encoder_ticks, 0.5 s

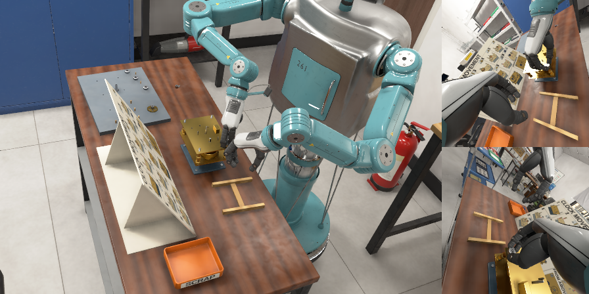R joints 88 27 -94 113 44 -66 66, 478 -10 970, 5 2 -100, 87 48 5, 8, tips 11 36 123, 24 58 125, 6 60 125. L joints 66 25 -38 84 71 -87 -26, 558 124 1031, 0 0 -100, -42 91 0, 33, tips 16 -23 124, 21 -71 126, 4 -71 126. Torso joints 329. Base. Camera 1267 646 1892, -55 -48 -68, -73 67 12
3051,2358,974,3329,2547,1300,2804,8,11,36,123,24,58,125,6,60,125,2794,2331,1618,2999,2854,1062,1757,33,16,-23,124,21,-71,126,4,-71,126,329,0,0,2048

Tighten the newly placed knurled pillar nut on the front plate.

3031,2300,993,3326,2497,1128,2990,0,22,60,113,22,47,121,6,46,118,2793,2332,1619,3000,2854,1062,1757,34,15,-22,125,21,-71,126,4,-71,126,329,0,0,2048
